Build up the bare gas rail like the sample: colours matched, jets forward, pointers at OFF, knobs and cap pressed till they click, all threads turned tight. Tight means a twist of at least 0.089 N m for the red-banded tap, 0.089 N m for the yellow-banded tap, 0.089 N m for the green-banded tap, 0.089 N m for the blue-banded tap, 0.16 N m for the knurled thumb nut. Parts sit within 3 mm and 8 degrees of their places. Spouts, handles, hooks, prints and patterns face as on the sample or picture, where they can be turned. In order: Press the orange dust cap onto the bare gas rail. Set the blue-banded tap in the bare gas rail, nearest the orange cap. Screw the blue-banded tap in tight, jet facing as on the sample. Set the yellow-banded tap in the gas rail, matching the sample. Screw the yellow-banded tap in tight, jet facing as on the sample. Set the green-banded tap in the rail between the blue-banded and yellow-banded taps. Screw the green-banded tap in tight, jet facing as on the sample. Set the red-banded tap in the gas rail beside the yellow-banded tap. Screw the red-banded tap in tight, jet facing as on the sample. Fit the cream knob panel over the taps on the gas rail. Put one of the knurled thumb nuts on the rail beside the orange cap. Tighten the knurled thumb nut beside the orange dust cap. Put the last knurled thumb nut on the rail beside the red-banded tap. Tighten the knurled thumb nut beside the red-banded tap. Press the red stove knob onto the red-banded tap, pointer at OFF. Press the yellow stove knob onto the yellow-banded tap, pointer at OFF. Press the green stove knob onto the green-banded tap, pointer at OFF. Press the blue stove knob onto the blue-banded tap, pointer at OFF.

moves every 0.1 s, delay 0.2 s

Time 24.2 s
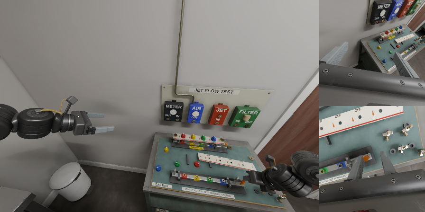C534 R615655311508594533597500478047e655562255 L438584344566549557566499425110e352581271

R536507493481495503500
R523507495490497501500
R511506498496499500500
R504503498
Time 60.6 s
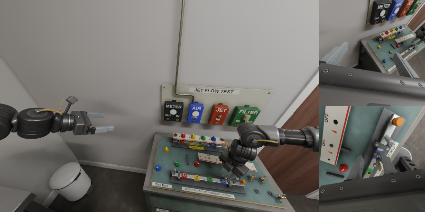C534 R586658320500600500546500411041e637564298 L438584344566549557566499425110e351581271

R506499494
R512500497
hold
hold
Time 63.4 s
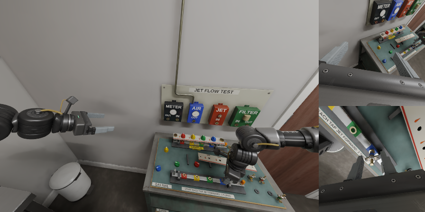C534 R584659315500600500553500585038e636563299 L438585344566549557566499425110e351581271

R500500500500502500500
R500500500500513500500
R500500500500527500494
R500500500500542500500
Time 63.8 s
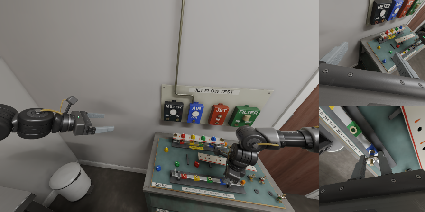C534 R584659315500600500555500584029e636563299 L438585344566549557566499425110e352581271

R500500500500552500500
R500500500500557500500
R500500500500555500500e501498500
R500500500500543500500
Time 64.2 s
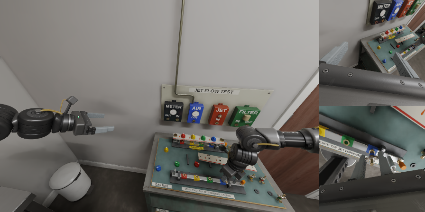C534 R584659315500600500593500537029e636564299 L438585344566549557566499425110e352581271

R500500500500529500500
R500500500500519500500
R500500500500514500500
R500500499500510500500
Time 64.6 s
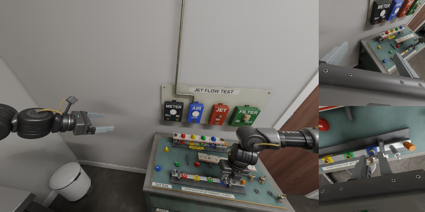C534 R584659315500600500599500484030e636564299 L438584344566549557566499425110e352581271

hold
hold
R500500500500502500511
hold
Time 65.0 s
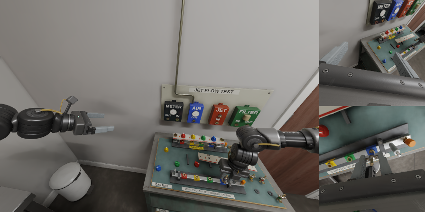C534 R584659315500600500597500475030e636564299 L438584344566549557566499425110e352581271

hold
hold
R500499500
R500493500
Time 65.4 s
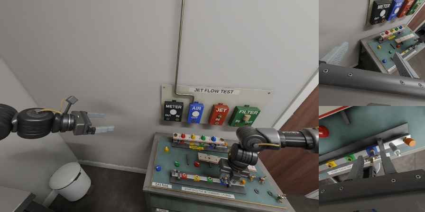C534 R584659315500600500596500474041e636564299 L438584344566549557566499425110e352581271

R500484500
R502471500
R507464500e508477489 Le500499500
R520471502e514478480
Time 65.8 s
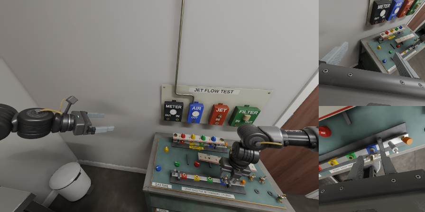C534 R584654315500600500596500473041e637562298 L438584344566549557566499425110e352581271

R533486504500499500500e518489471
R546503506
R554515507500498500500
R557520507
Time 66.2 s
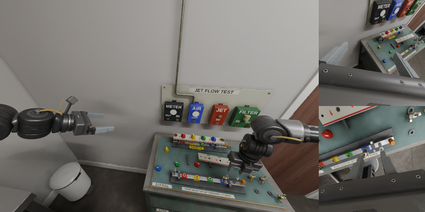C534 R594645317500600500597500474041e642556290 L438585344566549557566499425110e352581271

R556520507
R552519507500499500500
R547518506500498499500
R533515505
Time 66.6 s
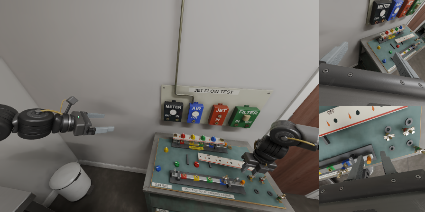C534 R613652319499600500597501475041e649560276 L438585344566549557566499425110e351581271

R518511503
R507506502
R502502501
hold
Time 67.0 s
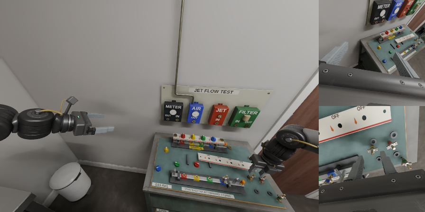C534 R628659321500600499597500477041e650561272 L438585344566549557566499425110e351581271

hold
R499507500500501500500
R499514500
R500517500
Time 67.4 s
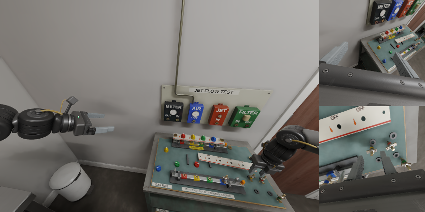C534 R629659321500600500597500477041e650562272 L438585344566549557566499425110e351581271

R500516500
R500515499
R500513499501500500500
R500508500
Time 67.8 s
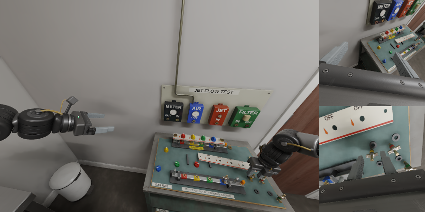C534 R629665321500600499597500476041e649563274 L438585344566549557566499425110e351581271

R500504500501500500481
R500502500
hold
R500500500
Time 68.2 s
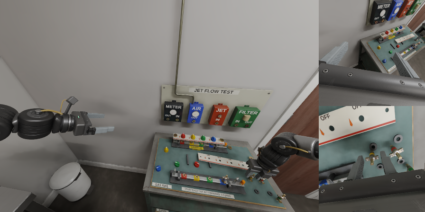C534 R628669321500600501597500476035e649564275 L438585344566549557566499425110e351581271

R500499500
R500492500
R500483500500500500490
R500469500
R498458500499501500500
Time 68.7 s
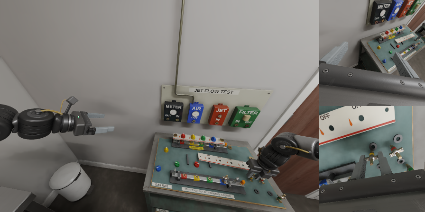C534 R628669321500600501597500476029e649564275 L438585344566549557566499425110e351581271

R491453500499503500500
R481457499499507500500
R466469499500515500500
R451482500500522500500
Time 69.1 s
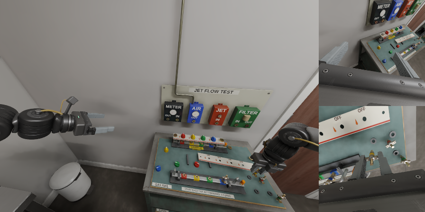C534 R627653321500600500597500475029e651561270 L438585344566549557566499425110e351581271

R442492500499526500500e486492535
R437496500499529501500e480491543
R436497500500530501500e475485548
R437497498500530500500e469485552
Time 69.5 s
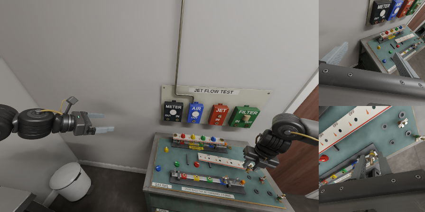C534 R610644321500600501586500449029e648558278 L438585344566549557566499425110e351581271

R438496498499530501500e463488552
R437497498499530501500e457487553
R437497499500530501500e450484552
R438497499500529500500e444487550
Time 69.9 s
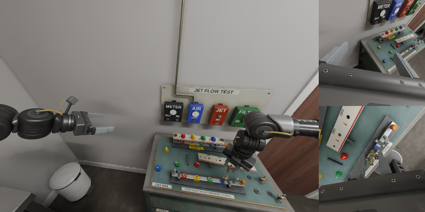C534 R584643321500600500558500418029e636553299 L438585344566549558566499425110e351581271

R445503499499524500500e446495542
R453509499500518501500
R467522499500511501500
R480532499500505501500
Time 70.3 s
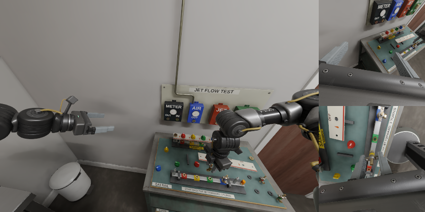C534 R562642320500600500526500403029e614548319 L438584344566549558566499425110e352580271

R492531500
R498523500
R501512500
hold
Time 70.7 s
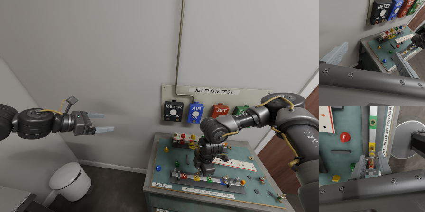C534 R550653320500600500513500401029e603557326 L438585344566549557566499425110e352581271

hold
hold
R500503500500501499500
R500506500
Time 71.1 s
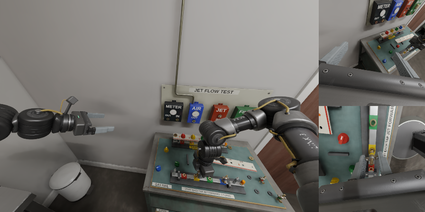C534 R550656320500600500513500401029e603559326 L438585344566549557566499425110e351581271

R499506499
R499504499
hold
hold
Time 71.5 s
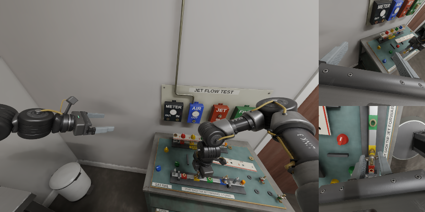C534 R550658320500600500512500401029e602561327 L438585344566549557566499425110e351581271

hold
R500502500500500500512
hold
hold
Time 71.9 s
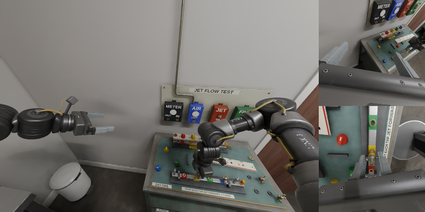C534 R550658320501600500512500401029e602561327 L438585344566549557566499425110e351581271

hold
hold
hold
R500499500500488500500
R500499500500475500500e500496501
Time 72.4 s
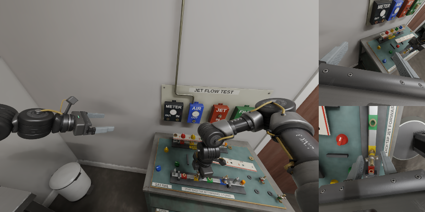C534 R550659320501600500512500401041e602561327 L438585344566549557566499425110e351581271

R500499500499461500500
R500500500500453500500
R500500500500449500500
R500500499500447500500e499497501
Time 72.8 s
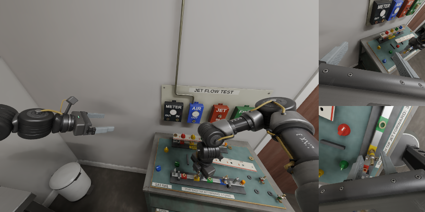C534 R550659320501600500549500413041e602560327 L438585344566549557566499425110e351581271

R500500500500447500500
R500500500500447500500
R500499500500448500500
R501500500500449500500e500497501
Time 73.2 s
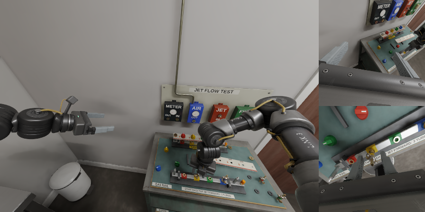C534 R550658320500600500595500469041e602559327 L438584344566549557566499425110e351580271

R501500499500456500500
R500500499500466500500
R503500492500481500500
R505500484499493500500
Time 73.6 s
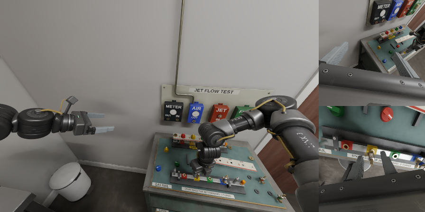C534 R550658320500600500596500529041e602559327 L438585344566549557566499425110e351581271

R502500481
R495500482500500500500
R485500487
R477500493
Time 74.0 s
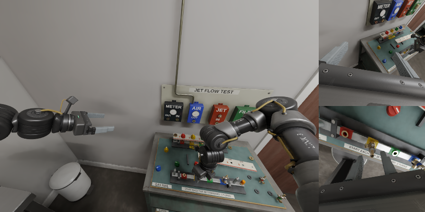C534 R550658314500600500589500545041e602560327 L438585344566549557566499425110e351581271

R478500498
R484500504e484498507
R487500514e490496505
R488499524e492494503
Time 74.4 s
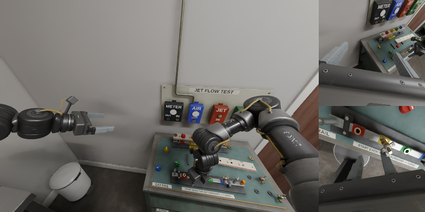C534 R543658312500600500589500545041e594561331 L438585344566549557566499425110e352581271

R493499523
R500499516
R510500511
R517500509
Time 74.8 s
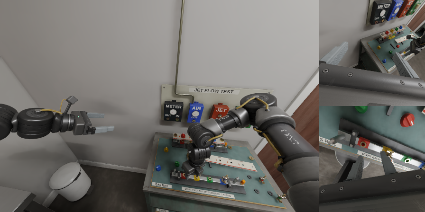C534 R539658319500600500589500545041e590559332 L438584344566549558566499425110e351580271

R518500505
R514500498
R512500486
R512500477
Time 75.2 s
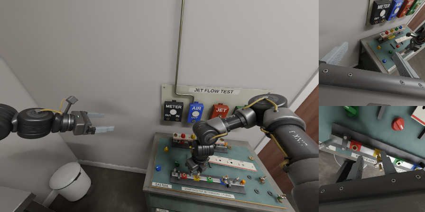C534 R545658323500600500589500545041e596558330 L438584344566549557566499425110e351580271

R509500477
R501500484
R491500488
R483500490
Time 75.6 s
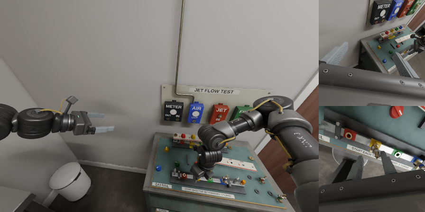C534 R549658316500600500589500545041e601559328 L438584344566549557566499425110e352580271

R482500495
R485500501e484498507
R487500513e489496505
R488500523e493496504
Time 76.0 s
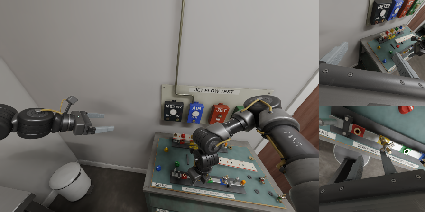C534 R543658312500600500589500545041e594560331 L438584344566549557566499425110e352580271

R492500523e498497502
R500500517e504498500
R510500511e512497496
R517500509
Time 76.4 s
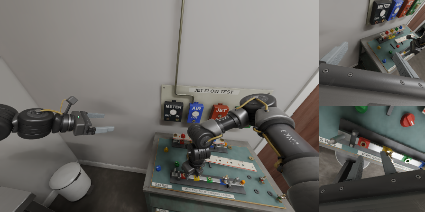C534 R539659319500600500589500545041e590560332 L438585344566549557566499425110e351581271

R518499505
R515499498
R513500486
R513500476
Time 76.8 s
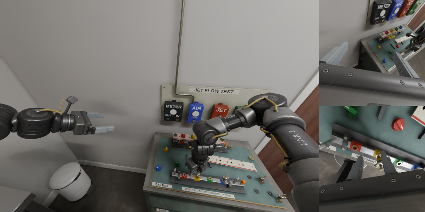C534 R545658323500600500589500545041e596558330 L438584344566549557566499425110e351580271

R508500477
R501500484
R490500489
R483500490
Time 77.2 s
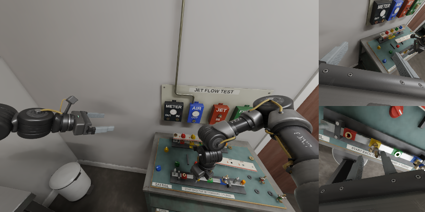C534 R549658315500600500589500545041e600559328 L438584344566549557566499425110e351580271

R482500495
R485500501
R487500513
R488500523
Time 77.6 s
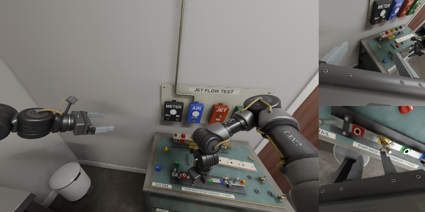C534 R543658312500600500589500545041e594560331 L438584344566549557566499425110e352580271

R492500524
R500500516e502495500
R510500511
R518499510
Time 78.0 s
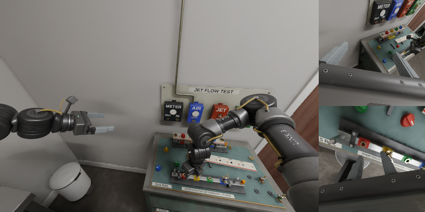C534 R539658319500600500589500545041e590560332 L438584344566549557566499425110e351580271

R520499509
R518500508
R511500505
hold
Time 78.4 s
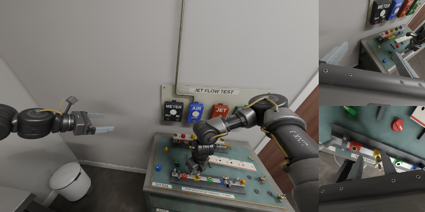C534 R545658324500600500589500545041e596558330 L438584344566549557566499425110e351581271

hold
hold
R505500491
R509500485500498500500
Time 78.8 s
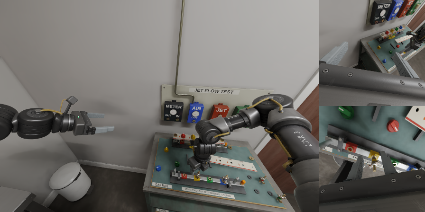C534 R547658324500600500589500545041e600558328 L438585344566549557566499425110e352581271

R508500487500488500500
R503500495500477500500
R500500499500470500500
R499500500500471500500e498497501
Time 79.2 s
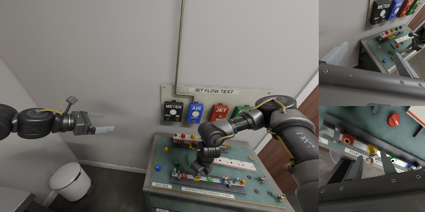C534 R550658320500600500584500555041e601559327 L438584344566549557566499425110e351581271

R500500500500481500500
hold
hold
hold
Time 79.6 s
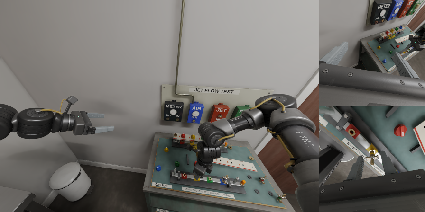C534 R550658320500600500562500578041e601558327 L438584344566549557566499425110e352580271

R500501500499503500500
R500502500499506500484
R500502500
hold
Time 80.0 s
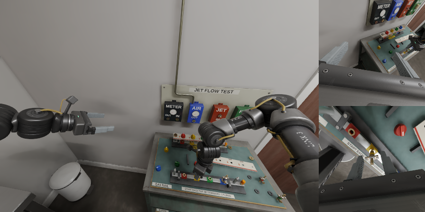C534 R550658320500600499563500577041e601558327 L438584344566549557566499425110e351580271

hold
hold
hold
R500500500501502500493
R500500500501511500504
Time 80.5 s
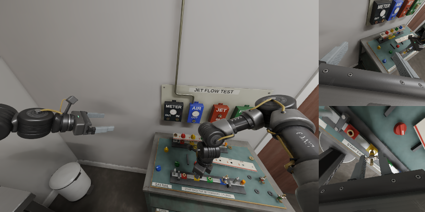C534 R550659320500600499566501576030e601558327 L438584344566549557566499425110e351580271

R500500500500523500500
R500500500500535500500
R500500500500544500500e500500501
R500500500500548500500
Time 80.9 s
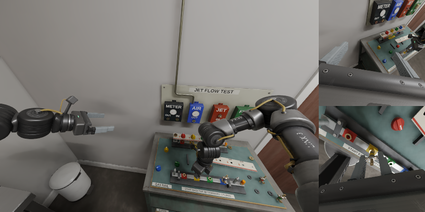C534 R550659320500600499580501560029e602559327 L438584344566549557566499425110e351580271

R500500500500547500500
R500500500500538500500
R500500500500527500500
R500500500500518500500
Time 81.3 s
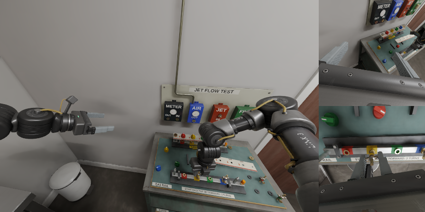C534 R550659320499600500600501499029e602559327 L438584344566549557566499425110e352580271

R500500500500514500500
hold
hold
R500500500500503500500
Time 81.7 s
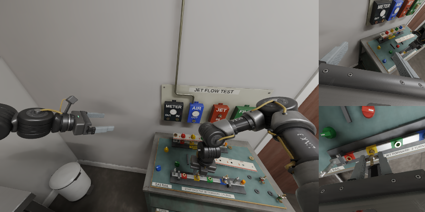C534 R550659320499600500598500478030e603560327 L438584344566549557566499425110e351580271

hold
hold
R500500500500502500511
hold
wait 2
